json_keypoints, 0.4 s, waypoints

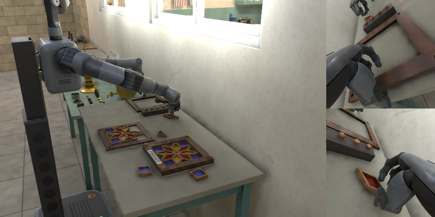R 645 -137 853, 11 17 -98, 58 79 20, 4, tips 17 32 108, 25 60 109, 6 44 75, -13 40 66. L 628 294 847, 1 -2 -100, -14 99 -2, 28, tips 17 -16 108, 27 -77 109, 6 -44 75, -13 -40 67. Base. Camera -137 -1606 1547, 41 84 -37, 90 -44 -2
{"right": {"points": [632.0, -157.0, 970.3, 638.6, -145.9, 850.4, 652.2, -127.2, 855.2], "thumb": [16.7, 32.1, 107.5], "index": [25.2, 60.2, 108.5], "middle": [5.6, 44.1, 74.9], "ring": [-13.1, 40.2, 66.4]}, "left": {"points": [627.5, 297.2, 967.2, 625.1, 317.9, 846.6, 631.7, 270.8, 847.8], "thumb": [16.9, -16.0, 107.9], "index": [26.7, -76.7, 108.7], "middle": [5.6, -43.7, 74.6], "ring": [-13.1, -40.2, 66.7]}, "base": [0.0, 0.0, 0.000]}

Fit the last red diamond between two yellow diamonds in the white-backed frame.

{"right": {"points": [630.0, -157.7, 947.6, 638.4, -147.3, 827.8, 652.1, -128.8, 832.7], "thumb": [16.8, 32.9, 107.6], "index": [24.9, 59.3, 108.5], "middle": [5.6, 44.1, 75.0], "ring": [-13.2, 40.4, 66.1]}, "left": {"points": [627.1, 297.2, 967.5, 624.8, 317.7, 846.9, 631.4, 270.8, 848.1], "thumb": [17.0, -15.8, 108.0], "index": [26.3, -76.5, 108.7], "middle": [5.6, -43.7, 74.7], "ring": [-13.3, -40.1, 66.2]}}
